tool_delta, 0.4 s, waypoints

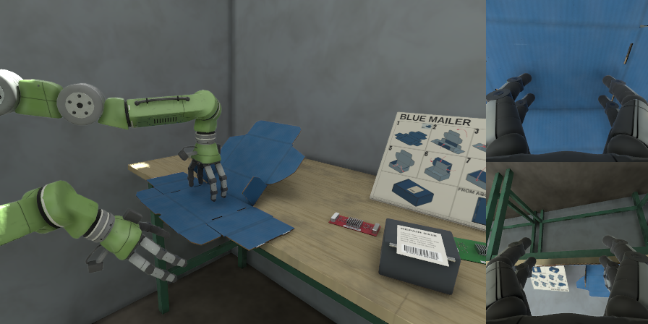R -166 383 563, 67 64 38, -50 0 87, 110, tips 18 -63 147, 18 63 146, -18 63 147, -18 -62 147. L -110 331 837, -1 100 5, -64 -5 76, 110, tips 18 63 147, 18 -63 147, -18 -63 147, -18 63 146. Base. Camera 1165, 0 28 96, 100 -1 0

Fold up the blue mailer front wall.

R486510529500499500499t500501500i500500500m500501500r500500500 L496499522500499500499t500500500i500500500m500500500 B501500500
